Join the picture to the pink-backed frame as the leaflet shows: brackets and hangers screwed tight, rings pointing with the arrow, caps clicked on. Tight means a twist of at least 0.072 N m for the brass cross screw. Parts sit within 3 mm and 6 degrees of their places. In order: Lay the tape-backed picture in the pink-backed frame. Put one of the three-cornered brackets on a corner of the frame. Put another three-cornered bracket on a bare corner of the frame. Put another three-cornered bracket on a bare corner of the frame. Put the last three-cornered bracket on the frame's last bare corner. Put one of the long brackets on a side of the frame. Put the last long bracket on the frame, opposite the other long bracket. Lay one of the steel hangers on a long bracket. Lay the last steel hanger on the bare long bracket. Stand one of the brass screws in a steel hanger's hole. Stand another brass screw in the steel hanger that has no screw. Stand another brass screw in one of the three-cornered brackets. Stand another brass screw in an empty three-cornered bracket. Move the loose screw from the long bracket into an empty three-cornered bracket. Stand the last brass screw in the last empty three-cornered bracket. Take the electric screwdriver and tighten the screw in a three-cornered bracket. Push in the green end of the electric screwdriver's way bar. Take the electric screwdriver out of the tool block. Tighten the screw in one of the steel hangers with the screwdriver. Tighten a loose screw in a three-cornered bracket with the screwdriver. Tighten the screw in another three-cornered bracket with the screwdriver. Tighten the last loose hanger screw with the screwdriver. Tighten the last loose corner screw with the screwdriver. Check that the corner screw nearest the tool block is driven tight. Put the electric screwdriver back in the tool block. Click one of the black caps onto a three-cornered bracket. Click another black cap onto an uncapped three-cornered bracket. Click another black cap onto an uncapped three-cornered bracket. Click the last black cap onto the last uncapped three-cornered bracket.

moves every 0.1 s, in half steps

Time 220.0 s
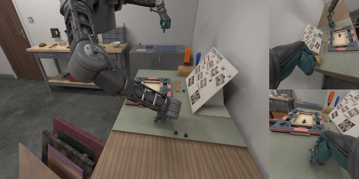C531 R525634393464591519547500588009t517529606i518564607m506543573r490540565e464536351 L558550558500600500460500592000t521456580i517452625m506456575r490460566e472486619

R494504505499482502500t501500500i500500501m500500501r500500501
R495506504500490500500
R496508502500494500500
R498508499500498500500i500501500
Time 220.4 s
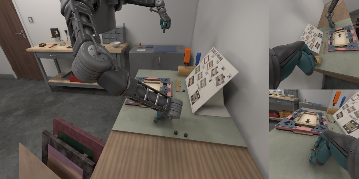C531 R524635394462591516541501591009t518529606i518564608m506543574r490540566e466537352 L558550558500600500460500592000t521456580i517452625m506456575r490460566e472486619

R500508500
R500508500
R500508500
R500500500
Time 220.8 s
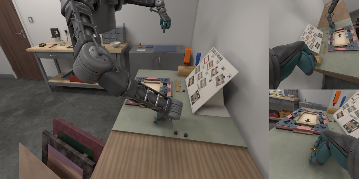C531 R524636394462591517541500591010t518529606i518564607m506543574r490540566e466538353 L558549558500600500460500592000t521456580i517452625m506456575r490460566e472485619

hold
Ri499500500
hold
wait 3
Rt499504500i500495500
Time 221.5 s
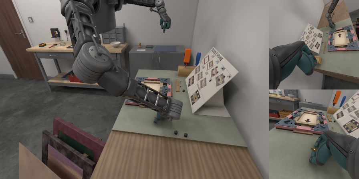C531 R524636394462591516541501591010t518529606i518565608m506543574r490540566e466538353 L558550558500600500460500592000t521456580i517452625m506456575r490460566e472486619

hold
Rt500504500i501495500
R500500500i500495500
Rt500502500i500495500
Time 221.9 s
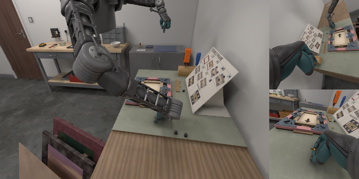C531 R524636394462591516541501591003t518533606i518559608m506543574r490540566e466538353 L558550558500600500460500592000t521456580i517452625m506456575r490460566e472486619

Rt500502500i501495500
Rt500503501i501495500
Ri501495500
Rt500500499i500499499
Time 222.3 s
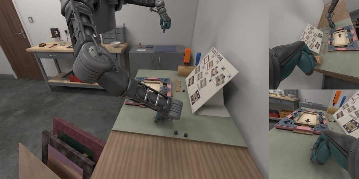C531 R524636394462591516541501591000t518535607i519554609m506543574r490540566e466538353 L558549558500600500460500592000t521456580i517452625m506456575r490460566e472485619

R498504499t500503497i500497497m500500497r500500497
hold
Rt501504498i501496498m500500497r500500497
Rm500500497r500500497
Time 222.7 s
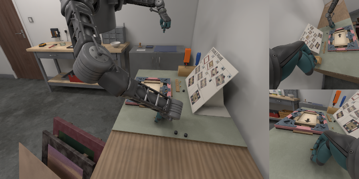C531 R524636394462591516541501591000t517535605i519554607m506543571r490540563e466538353 L558550558500600500460500592000t521456580i517452625m506456575r490460566e472486619

R499502502i500497499m500500497r500500497
Rt501502500i500498500m500500497r500500497
Rr500501498
Rt500503499m500501498
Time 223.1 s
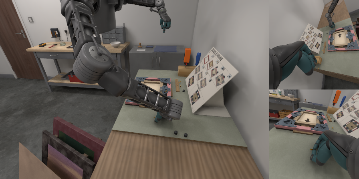C531 R524636394462591516541501591000t518535606i519553608m506544567r490541559e466538353 L558550558500600500460500592000t521456580i517452625m506456575r490460566e472485619

Rt500504498r500501499
Ri500497499m500501498r500501499
hold
Rr500501499
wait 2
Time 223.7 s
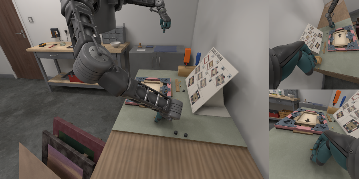C531 R524636394462591516541501591000t518535606i519553608m506545565r490543558e466538353 L558550558500600500460500592000t521456580i517452625m506456575r490460566e472486619

hold
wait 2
R497498501 L523514499497502498500
R497490501 L545530494492504497500
R500482500i500498499 L552554484488506497500
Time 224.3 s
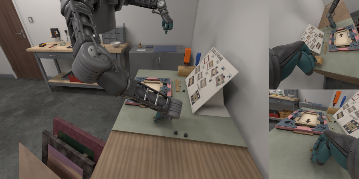C531 R523635394462591516541501591000t518535606i519553608m506545565r490543558e466537352 L564554557501600496462504592000t521456580i517452625m506456575r490460566e477487619

R503478499t500502499i500499499m500499501r500499501 L547574477485508494500
R500476500 L533592469483510493500
R502474501m500499502r500499502 L516598465483510493500
R503466509498502496500 L500602464483510493500
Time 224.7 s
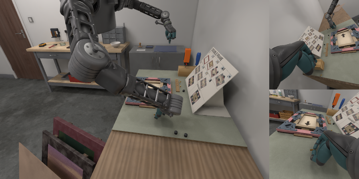C531 R524630394462591516541501591000t517535606i519554608m507544567r490542559e464535350 L570572550504599484469517593000t521456580i517452625m506456575r490460566e488494617

R505460518495504489500 L489604466481510492500
R505458532491506482500 L478604468481510492500
R508462542488508475500 L473598469483510493500
R508472542490508476500 L474574478486508495500
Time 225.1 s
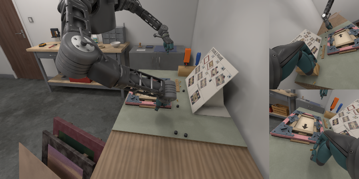C531 R526622401476597511545501589000t517535606i519554608m507544567r490541560e459529345 L566593543507595470476530592000t521456580i517452625m506456575r490460566e496501614

R506484531492506483500 L477550487491506496500
R505490525495506487500 L480536491492504497500
R505492525495504487500 L480536491494504498500
R504492527493504486500 L479538488494504498500e499532494
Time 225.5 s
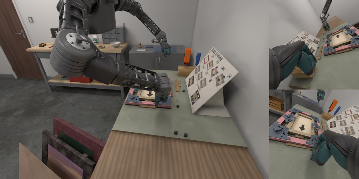C531 R527620406487599507549501587000t517535606i519554608m507544567r490541560e457527344 L562601541507593465480536591000t521456580i517452625m506456575r490460566e498506613

R509490537489508480500 L472542491492504497500e488540497
R510490550484510474500 L462548491491504499500e481546497
R510490557483510472500 L473532496e485532497
R510490560485508473500 L488514499
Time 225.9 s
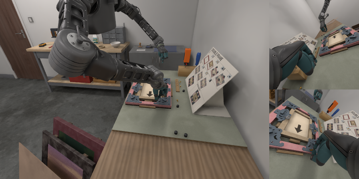C531 R530618416504600496554501584000t517535606i519554608m507544567r490541560e457527344 L556608539507592461482540590000t521456580i517452625m506456575r490460566e495514612

R514492558482510473500e484550523
R514496561479512471500
R513498562478512468500
R515498563478512468500
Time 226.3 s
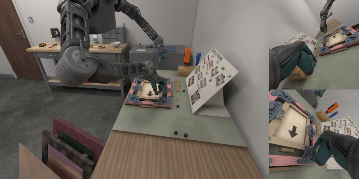C531 R533617428523595481561501579000t517535606i519554608m507544567r490541560e454539350 L556609539507592461482540590000t521456580i517452625m506456575r490460566e495514612

R518498563475514469500t501503499m500500501
R517500564474514470500t501504498i500497499
R516504566474512470500m500501499r500500499 L500500500
R517506564473512472500t501505498i501496499m500501498
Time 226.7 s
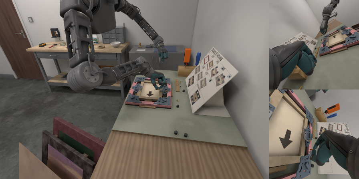C531 R537616441540584463568500574000t518535606i519554608m507544567r490541559e452555365 L556608539507592461482540590000t521456580i517452625m506456575r490460566e495514612

R514508565473512472500r500501498
R516512566473512472500m500500498e514554594
R513516562474510475500e519544590
R515520556476510479500t500504498i500497498e518534584
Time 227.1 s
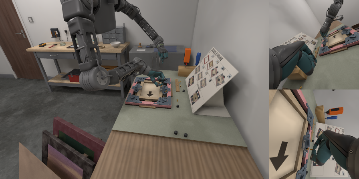C531 R541618454550567445574500568000t518536606i519554609m507544565r490542558e455566384 L556609539507592461482540590000t521456580i517452625m506456575r490460566e495514612

R511526544483506486500t500503498
R505528528491504492500m500500502r500499501
R502524511r500499502
R501520503498500499500m500500503
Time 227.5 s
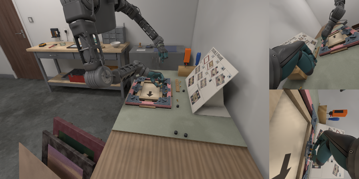C531 R542623459552561440576500565000t518535606i519554608m507544566r490541559e456570394 L556608539507592461482540590000t521456580i517452625m506456575r490460566e495514612

R500514500
R500508500
hold
hold
hold
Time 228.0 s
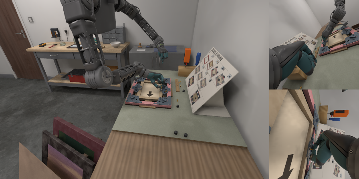C531 R542625459552561440576500566000t518535606i519554608m507544568r490541560e456570395 L556609539507592461482540590000t521456580i517452625m506456575r490460566e495514612

hold
hold
R501502498
hold
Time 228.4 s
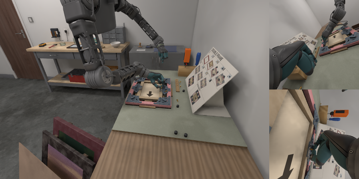C531 R542625458552561440576500566000t518535606i519554608m507544568r490541560e456570395 L556609539507592461482540590000t521456580i517452625m506456575r490460566e495514612

R500504500
R500504500
R499504502
hold
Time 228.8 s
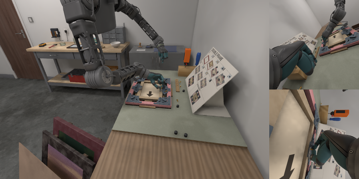C531 R542626458552561440576500566000t518535606i519554608m507544568r490541560e456570395 L556609539507592461482540590000t521456580i517452625m506456575r490460566e495514612

R500502500
hold
R500500500
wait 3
R500502500
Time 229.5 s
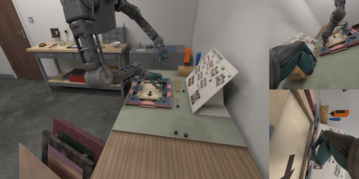C531 R542626459552561440576500566000t518535606i519554608m507544568r490541560e456570395 L556608539507592461482540590000t521456580i517452625m506456575r490460566e495514612

R500504500
hold
R500502500
R500502500
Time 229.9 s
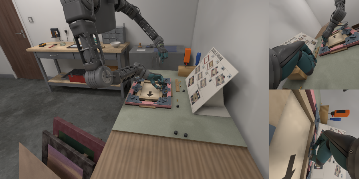C531 R542626458552561440576500566000t518535606i519554608m507544568r490541560e456570395 L556609539507592461482540590000t521456580i517452625m506456575r490460566e495514612

hold
hold
Rt499503499r500500501
hold
hold
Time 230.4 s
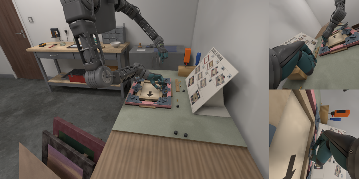C531 R542627458552561440576500566000t518535606i519554608m507544568r490541560e456570395 L556609539507592461482540590000t521456580i517452625m506456575r490460566e495514612

R499500502
hold
R498502503
R498502503
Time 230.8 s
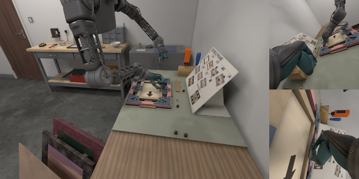C531 R542627459552561440576500566000t517535606i519554608m507544568r490541560e456570396 L556608539507592461482540590000t521456580i517452625m506456575r490460566e495514612

hold
hold
hold
hold
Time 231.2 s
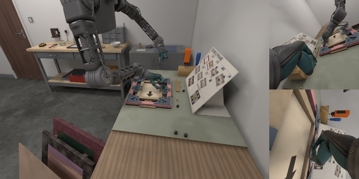C531 R542627459552561440576500566000t517535606i519554608m507544568r490541560e456570396 L556608539507592461482540590000t521456580i517452625m506456575r490460566e495514612

hold
Rt500501499i500499499
Rt500499500i500499500
Rt500498500i500502500
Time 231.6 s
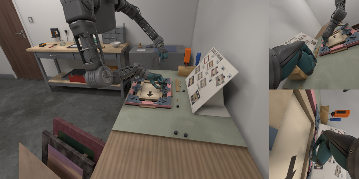C531 R542627459552561440576500566000t517535606i519554608m507544568r490541560e456570396 L556609539507592461482540590000t521456580i517452625m506456575r490460566e495514612

Rt500496500i499504500
Rt500495501i499506500
Rt500499500i499506500m500500502r500499502
Rr500499504
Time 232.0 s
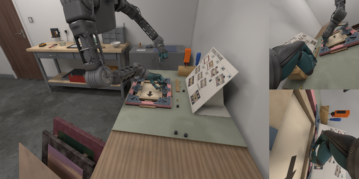C531 R542627459552561440576500566006t517531607i518560608m507544568r490541561e456570396 L556609539507592461482540590000t521456580i517452625m506456575r490460566e495514612

Rm500500502r500499504
Rm500500502r500500503
Ri500500499m500500502
Rm500500502r500500501
Rm500500502
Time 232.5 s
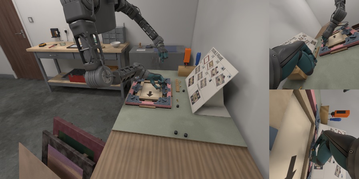C531 R542627459552561440576500566005t517532606i518562608m507544572r490540566e456570396 L556609539507592461482540590000t521456580i517452625m506456575r490460566e495514612

R501494498
R503482495502498501500m500500502
R508474488505492506500
R516470480509486511500
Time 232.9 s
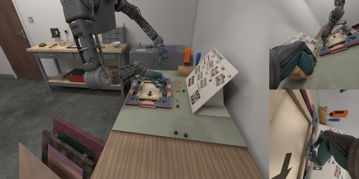C531 R543623458552564443573501568005t517532606i518562608m507544574r490540566e456569393 L556608539507592461482540590000t521456580i517452625m506456575r490460566e495514612

R522474471513480513500
R524482468516476516500
R524490465518474520500
R526492465517472521500
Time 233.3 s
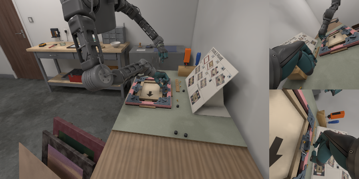C531 R548620452552576460560501580005t517532606i518562608m507544574r490540566e459563379 L556609539507592461482540590000t521456580i517452625m506456575r490460566e495514612

R528494466516472523500
R528498466515472525500
R527500467513472523500
R528502466512472525500
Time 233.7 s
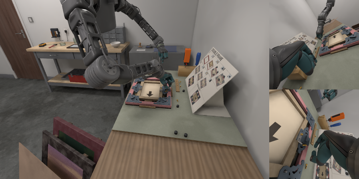C531 R553620446545586478543501590005t517532606i518562608m507544574r490540566e469552367 L556609539507592461482540590000t521456580i517452625m506456575r490460566e495514612

R527504467512474525500
R526504469511474527500e583412470
R524506472509476526500e587408482
R525506471504478522500e574422497
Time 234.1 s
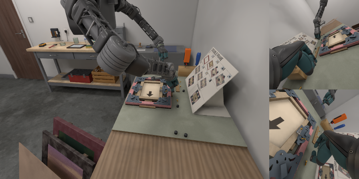C531 R558621440532594491526501597005t517532606i518562608m507544574r490540566e484535360 L556609539507592461482540590000t521456580i517452625m506456575r490460566e495514612

R521508473504480519500e552450509
R521512476504480522500e534482518
R525516474504478527500e524510528
R525518478504474527500
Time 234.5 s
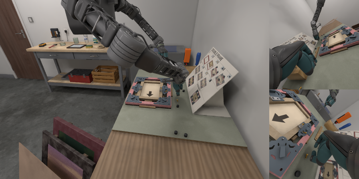C531 R562624434518598497511501599005t517532606i518562608m507544574r490540566e492530364 L556609539507592461482540590000t521456580i517452625m506456575r490460566e495514612

R521524480504472527500
R516528484502474526500
R513530487500478522500
R507524493500486514500
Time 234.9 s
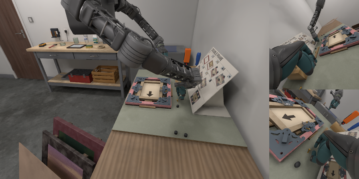C531 R565630431501600500493500600005t517532606i518562608m507544574r490540566e499536376 L556608539507592461482540590000t521456580i517452625m506456575r490460566e495514612

R502512497500494507500
hold
R501500498
hold
hold
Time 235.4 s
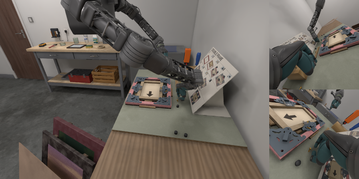C531 R565631431500600500492500600005t517532606i518562608m507544574r490540566e500537379 L556608539507592461482540590000t521456580i517452625m506456575r490460566e495514612

hold
R500502500t500494501i499506500
R497504501500498500500
R496506499500496500500
R496506499500496500500t500498499
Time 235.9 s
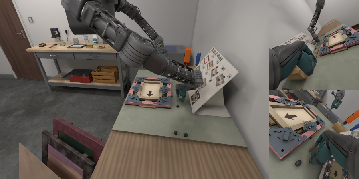C531 R565631431500600500490500600013t517527607i517567608m507544574r490540566e500537379 L556609539507592461482540590000t521456580i517452625m506456575r490460566e495514612

R494508498500496500500t500499499
R493508500500496500500
R493510500500494500500
R494510501
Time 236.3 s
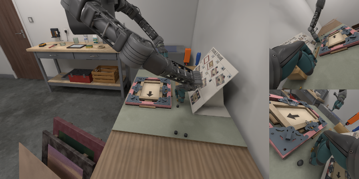C531 R563633431500600500487500599014t517526606i517568608m507544574r490540566e500538380 L556609539507592461482540590000t521456580i517452625m506456575r490460566e495514612

R496508499500498500500
R498508499500498500500
R498508499
R499510502
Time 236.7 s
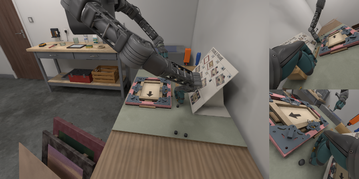C531 R563635431500600500486500599014t517526606i517568608m507544574r490540566e500539381 L556609539507592461482540590000t521456580i517452625m506456575r490460566e495514612

R499510502
R500508500
R501506498
R500500500
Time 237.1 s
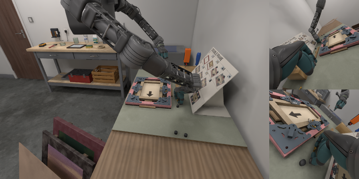C531 R563636431500600500485500599014t517526606i517568607m507544574r490540566e500540383 L556608539507592461482540590000t521456580i517452625m506456575r490460566e495514612

Ri500500501
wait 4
Rt500501500i500499500
R501500498t500505500i500495500
hold
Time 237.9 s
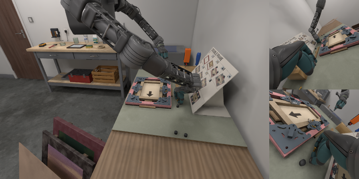C531 R563636431500600500486500599010t517529606i518565608m507544574r490540566e500540382 L556609539507592461482540590000t521456580i517452625m506456575r490460566e495514612

Ri500495500
Ri501495500
Rt500501500i500495500
Rt501502500i501495500
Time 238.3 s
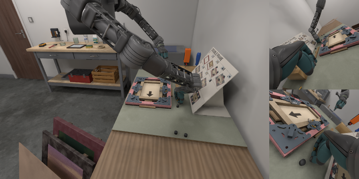C531 R563636431500600500486500599006t517531606i518560608m507544574r490540566e500540382 L556608539507592461482540590000t521456580i517452625m506456575r490460566e495514612

R500502500t500499500i500499500
Rt501502499i501498498m500500498r500500498
Ri500497498m500500497r500500497
Rt500504498i500496498m500500497
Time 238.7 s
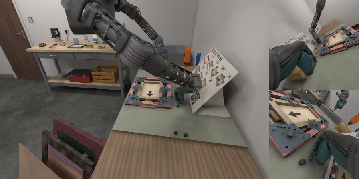C531 R563636431500600500486500599005t518532606i518560608m507544572r490540563e500540382 L556608539507592461482540590000t521456580i517452625m506456575r490460566e495514612

Rt500503499m500500497r500500497
Ri501495498m500500497r500500497
Rm500500497
Rm500500497r500500497
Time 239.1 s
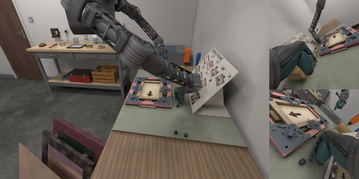C531 R563636431500600500486500599005t518532606i518560608m507544568r490540560e500540382 L556608539507592461482540590000t521456580i517452625m506456575r490460566e495514612

hold
Rm500500497r500501498
hold
hold
Rr500501499
